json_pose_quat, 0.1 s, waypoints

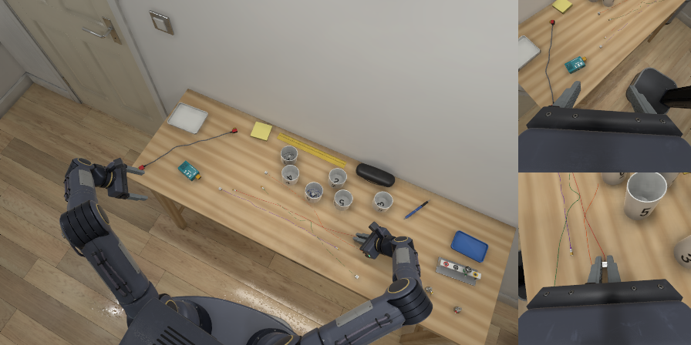R 543 -337 33, 25 56 -79, 91 -41 0, 9. L 451 439 242, 30 -53 -79, -87 -50 0, 88. Camera 60 -153 1502, 39 15 -91, 29 -96 -4
{"right": {"position": [0.543, -0.337, 0.033], "rotation": [0.176, -0.793, -0.515, -0.274], "gripper": 0.009}, "left": {"position": [0.451, 0.439, 0.242], "rotation": [0.163, 0.819, -0.474, 0.279], "gripper": 0.088}}

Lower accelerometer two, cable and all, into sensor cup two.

{"right": {"position": [0.547, -0.337, 0.075], "rotation": [0.178, -0.793, -0.515, -0.274], "gripper": 0.006}, "left": {"position": [0.451, 0.440, 0.242]}}
